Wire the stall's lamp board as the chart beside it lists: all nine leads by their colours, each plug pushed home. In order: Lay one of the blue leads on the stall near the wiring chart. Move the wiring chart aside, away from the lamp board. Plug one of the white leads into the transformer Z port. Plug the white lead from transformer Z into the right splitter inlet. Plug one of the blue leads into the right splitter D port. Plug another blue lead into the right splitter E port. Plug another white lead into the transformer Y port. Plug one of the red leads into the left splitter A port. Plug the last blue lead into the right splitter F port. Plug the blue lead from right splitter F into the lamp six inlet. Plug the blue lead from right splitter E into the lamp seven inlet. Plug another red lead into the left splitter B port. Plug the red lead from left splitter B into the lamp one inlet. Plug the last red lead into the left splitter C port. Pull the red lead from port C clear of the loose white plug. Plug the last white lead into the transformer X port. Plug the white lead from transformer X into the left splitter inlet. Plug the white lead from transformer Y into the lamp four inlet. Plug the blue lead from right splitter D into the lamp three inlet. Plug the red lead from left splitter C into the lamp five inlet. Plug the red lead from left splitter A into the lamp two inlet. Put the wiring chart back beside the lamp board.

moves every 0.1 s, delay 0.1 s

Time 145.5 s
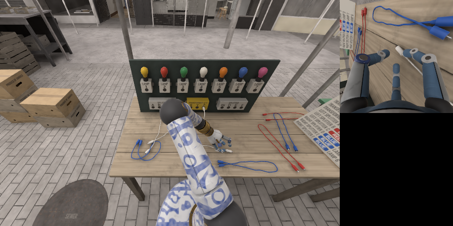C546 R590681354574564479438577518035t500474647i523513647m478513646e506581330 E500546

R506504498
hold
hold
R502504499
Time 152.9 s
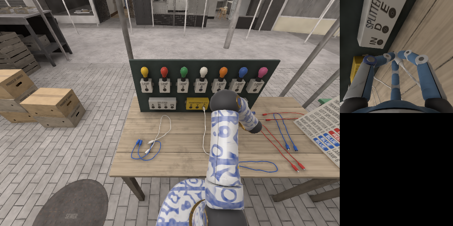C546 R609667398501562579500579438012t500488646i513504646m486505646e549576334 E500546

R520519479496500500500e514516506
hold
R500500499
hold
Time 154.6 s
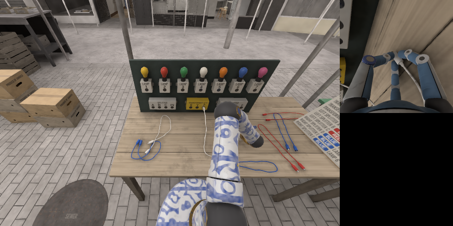C546 R614688392500564577500577436015t500486646i515504646m485504646e556591339 E500546

Rt500487501i509509501m490509501
Ri511511501m489511501
Rt500493501i511512502m489512502
Rt500499500i510512502m490512502
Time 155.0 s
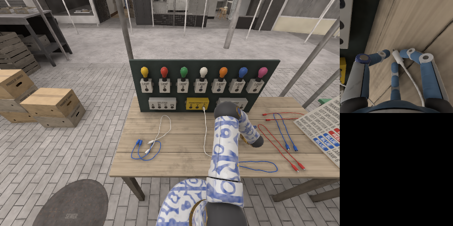C546 R614688393500564577500577436031t500474647i521508644m479508644e556591339 E500546

R500496497i508512503m491512503
R500488493i508512503m492513503
R500481486i505511503m495511503
R500477481i500502501m500503501
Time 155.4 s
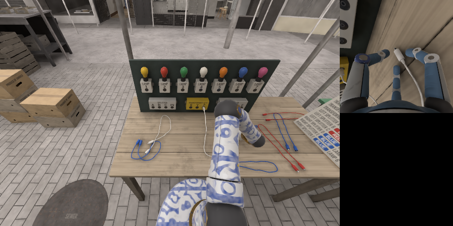C546 R614682388501564577500577436049t500474647i528520648m471521648e555587337 E500546

R500476477i495495500m506494500
R500476477i494493499m507492499
R500483484i495494499
R500492493
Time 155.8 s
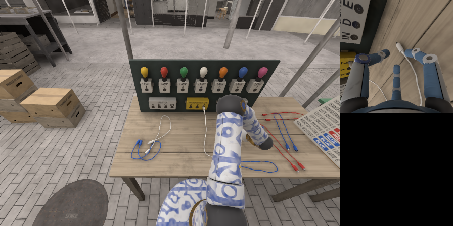C545 R614674381501564577500577436037t500474647i523514647m477514647e555579334 E500546

hold
hold
R500507510500505500500
R500515521500510500500
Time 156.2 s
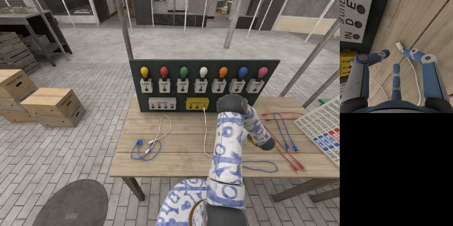C545 R614675382502564577498577436036t500474647i522513647m477513647e554579335 E500546

R500519526500512500500
R501518523500512500500
R500512515500508500500
hold
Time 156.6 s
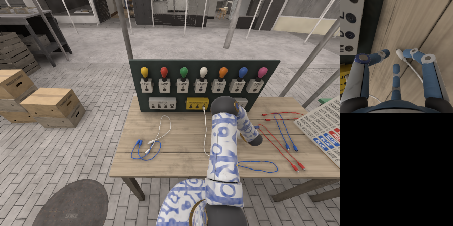C546 R615682391513564575489576437036t500474647i522513647m477513647e550584337 E500546

hold
hold
R500505502
R500509504
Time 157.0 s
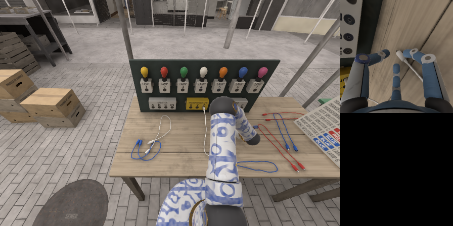C546 R615683392514564575488577437036t500474647i522513647m477513647e550585338 E500546

R501512504
R501511502
R500511500
R500510499
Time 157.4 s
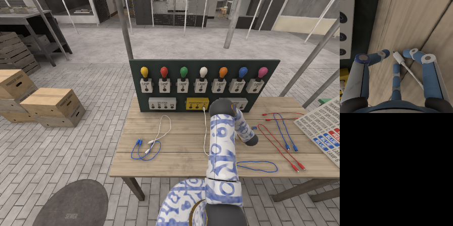C546 R615687393514564575488577437034t500474647i522510646m478511646e551588339 E500546

R500509500
Rt500505500i496502501m504502501
hold
Rt500505500i496504502m505504502
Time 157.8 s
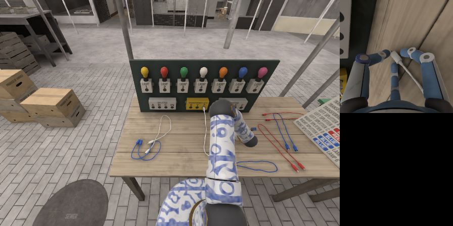C545 R615688392514564575489577437027t500478647i520505645m480506645e551589340 E500546

Rt500505500i496504502m505504502
Rt500505500i496503501m505503501
Rt500505500i495503501m506503501
Rt500505500i495503501m506503501
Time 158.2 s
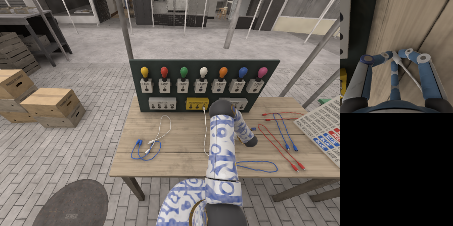C545 R615688393514564575489577437017t500483647i516503645m484503646e551590339 E500546

Rt500501500i495503501m503504501
Ri495502501m501505501
Rt500505498i496503499m506502498
Rt500507497i495502497m508501497
hold
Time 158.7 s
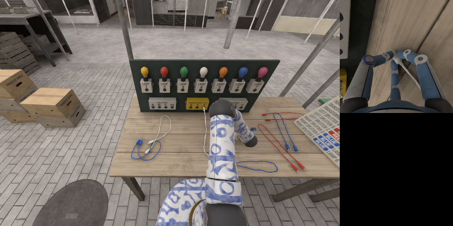C546 R615688393514564576489577437013t500485647i514503646m485503646e551590339 E500546

R500499500t500505498m507501498
R500492500
R500480500i494500498
R500467500m507498497
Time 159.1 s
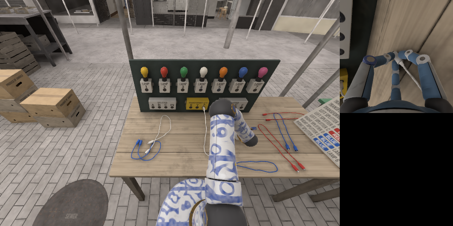C546 R615685392514564575488577437012t500488646i514505645m486506646e550586338 E500546

R500460500
R500459501i493498498
R501459500e491472486
R500459501
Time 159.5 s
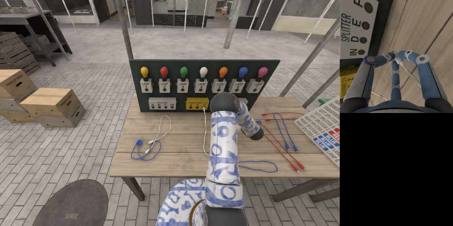C546 R615668392514564575488577437012t500488646i514505646m486506646e547574333 E500546

R500468501t500501499
R501483500
R500496500500500500500
Rt500501500
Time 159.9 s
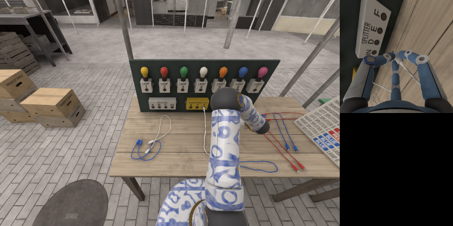C546 R615659392514564575488577437012t500488645i514505646m486505646e545568329 E500546

hold
R500500500
Ri493498497
R499500501m507497497
R491503512500497500500
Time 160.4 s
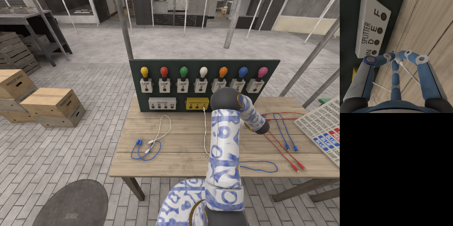C546 R615659392514564575488577437012t500488646i514505646m486505646e545568329 E500546

R474509535501490500500
R458514554502485500500e497516511
R459513549502487500500m507498497e498514509
R475507527501493500500
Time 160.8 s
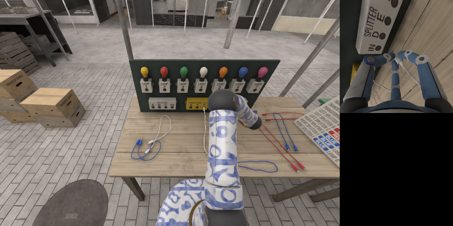C546 R601664410502563577499577437012t500488646i514505646m486505646e544574333 E500546

R490502509501497500500
hold
hold
R501499506
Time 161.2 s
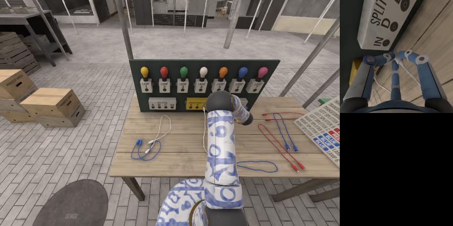C546 R598665412500563578500578437012t500488646i514505646m486505646e544574333 E500546

R501499512t500503499i489495494m511496495
R501500516t500504498i487494492m513494493
R500500515
R500500509501500500500i487495493
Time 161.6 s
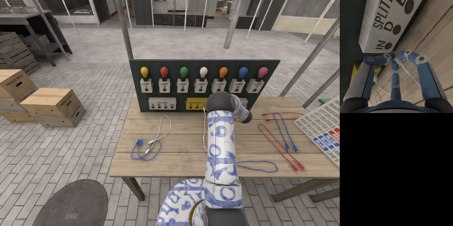C546 R599665417499563578500578437010t500488646i513504645m486504646e544577335 E500546

R500499503m513496493
Ri488496494
hold
R500500500
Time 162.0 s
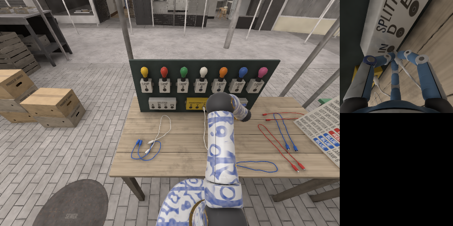C546 R599665419499562578500578438010t500488646i513504645m486503646e545577335 E500546

hold
R500501503502499500500
R500501505504499500500
R501501505
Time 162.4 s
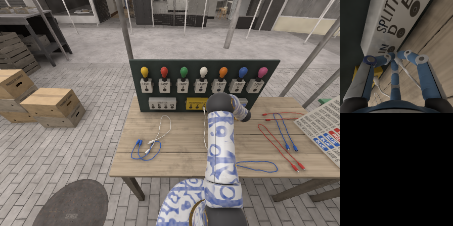C546 R599665420499560580501580440010t500488646i513504645m486503646e545578335 E500546

R500500505
R500499504
R500499504t500505498i490498496m511498496
hold
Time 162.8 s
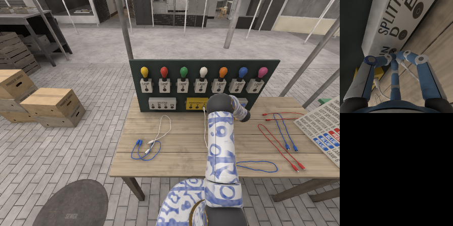C546 R599665422499559580501580441006t500492644i512503645m488503645e545579336 E500546

Rm510498496
Rt500501499i490498495m511497495
Ri489497495
hold
Ri488497495m511497494
R499499502500501500500t500502499i489497495
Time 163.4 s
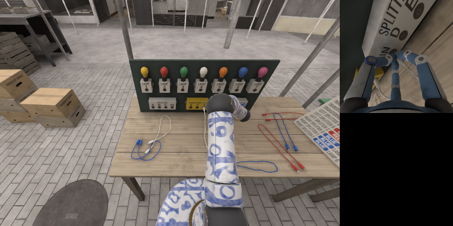C546 R599665422499559580501580441005t500493643i512503645m488503645e546579336 E500546

R499499502500502500500
R499499503
R499499504
R499499505
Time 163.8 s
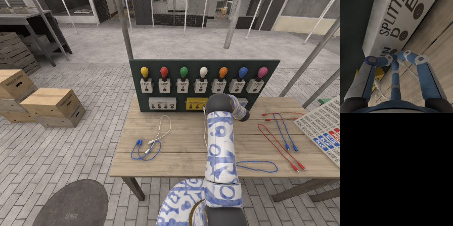C546 R599664422500560580500580440004t500494643i512503645m488504645e545579336 E500546

R499499505
hold
hold
hold
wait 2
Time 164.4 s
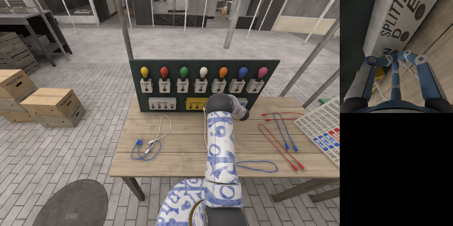C546 R599664423500560580500580440004t500494643i512503645m488504645e545579336 E500546

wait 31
R499500499t500500499i490498495m510497495
R499500494t500499501i492499497m508498497
R500500485t500497501i494500497m507499497
R500500476t500497502i495501498m506500498
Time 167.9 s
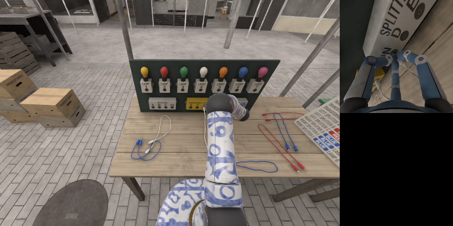C546 R599664421500559580500580441005t500494643i512503645m488503645e544578335 E500546

R500504467m505501498
R500508464t500498501i496501499m504501499
R501507475
hold
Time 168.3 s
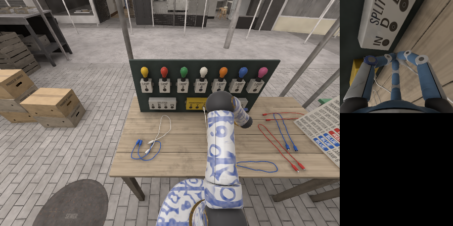C546 R599666408501559581500581441007t500491644i512505645m488505645e544574333 E500546

Ri497500499m503500499
hold
hold
R504510490499500500500t500499501
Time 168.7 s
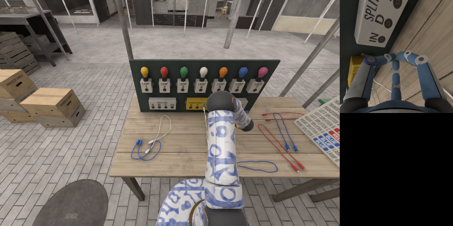C546 R599667407500559581500581441008t500490645i512505645m489505646e544574333 E500546

R509521480498500500500
R511527476497500500500
R511527476497500500500
R511527476497500500500t500501500i498500500
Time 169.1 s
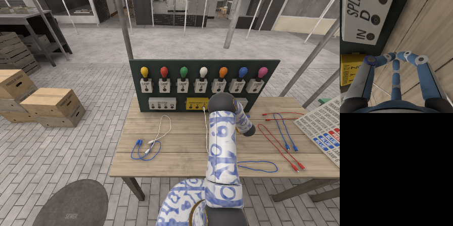C546 R602675400500562579500579438006t500489646i510505645m491505645e548579336 E500546

R511526477497500500500m501499500
R507522485t500503501i499500502m501500502
R503517494t500494501i505503502m495503502
R500509500t500488501i510506501m490506501
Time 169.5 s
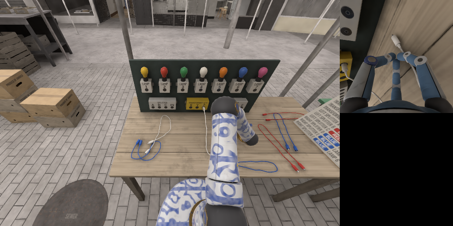C546 R606685392500564577500577436004t500491646i509505646m491505646e552586338 E500546

Rt500484500i513507500m487507500
Ri513508501m490506500
Ri512508502
Ri510508502
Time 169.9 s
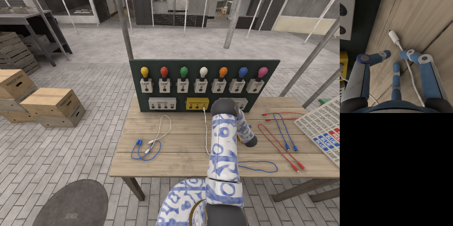C546 R606687392500564577500577436031t500474646i519509645m479512646e552586338 E500546

R500500499i510508502m498502501
R500493496i509509502
R501484491i508509503
R501478485
